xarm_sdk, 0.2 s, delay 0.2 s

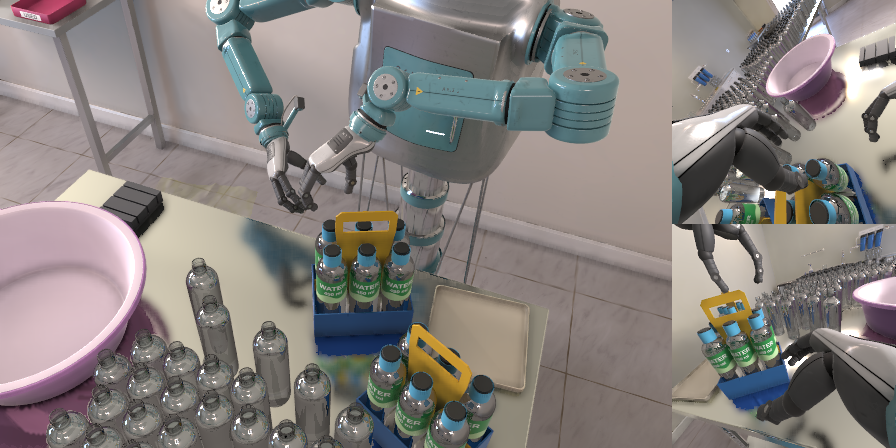R 346 -131 166, -9 81 -57, 99 11 0, 77, tips 15 1 124, 22 93 125, 4 92 125. L 457 -17 302, 0 0 -100, -86 51 0, 60, tips 16 -9 125, 21 -84 125, 4 -84 126. Base. Camera 1123 385 1003, -61 -36 -71, -52 85 2
right.set_servo_cartesian([345.6, -131.2, 166.0, -179.6, -55.0, 96.1])
right.set_gripper_position(680)
right.move_thumb(15.2, 0.7, 124.4)
right.move_index(21.6, 92.6, 125.4)
right.move_middle(3.6, 92.4, 125.1)
left.set_servo_cartesian([456.8, -17.4, 302.0, -179.9, 0.2, -120.5])
left.set_gripper_position(531)
left.move_thumb(15.5, -9.2, 124.7)
left.move_index(21.0, -84.2, 125.5)
left.move_middle(3.6, -84.1, 125.7)
base.move(0.0, 0.0, 0.0)

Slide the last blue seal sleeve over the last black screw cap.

finish()
